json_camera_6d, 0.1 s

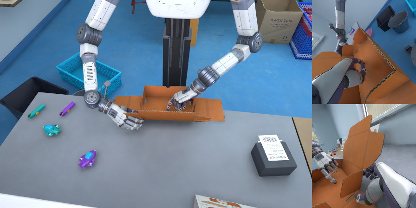R -82 60 1053, 78 19 59, 42 52 -74, 58, tips 15 10 124, 21 83 125, 4 84 126, -12 84 121, -27 85 110. L 120 34 1101, -3 84 53, 100 3 0, 0, tips 33 -78 95, 29 -108 122, 5 -40 64, -10 -38 58, -22 -38 55. Base. Camera 1608, -1 -68 -74
{"right": {"position": [-0.082, 0.060, 1.053], "rotation": [0.451, -0.830, -0.329, 0.425, 0.524, -0.738], "gripper": 0.058, "thumb": [0.015, 0.010, 0.124], "index": [0.021, 0.083, 0.125], "middle": [0.004, 0.084, 0.126], "ring": [-0.012, 0.084, 0.121], "little": [-0.027, 0.085, 0.110]}, "left": {"position": [0.120, 0.034, 1.101], "rotation": [0.019, -0.534, 0.845, 0.999, 0.032, -0.002], "gripper": 0.000, "thumb": [0.033, -0.078, 0.095], "index": [0.029, -0.108, 0.122], "middle": [0.005, -0.040, 0.064], "ring": [-0.010, -0.038, 0.058], "little": [-0.022, -0.038, 0.055]}, "base": [0.000, 0.000, 0.000]}

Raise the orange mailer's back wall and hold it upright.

{"right": {"position": [-0.082, 0.061, 1.052], "rotation": [0.452, -0.829, -0.329, 0.426, 0.525, -0.737], "gripper": 0.036, "thumb": [0.016, 0.029, 0.122], "index": [0.021, 0.072, 0.124], "middle": [0.004, 0.079, 0.125], "ring": [-0.012, 0.083, 0.121], "little": [-0.028, 0.085, 0.109]}, "left": {"position": [0.125, 0.039, 1.106], "rotation": [0.030, -0.532, 0.846, 0.999, 0.008, -0.031], "gripper": 0.000, "thumb": [0.033, -0.078, 0.095], "index": [0.029, -0.093, 0.125], "middle": [0.005, -0.040, 0.064], "ring": [-0.010, -0.038, 0.058], "little": [-0.021, -0.038, 0.055]}, "base": [0.000, 0.000, 0.000]}
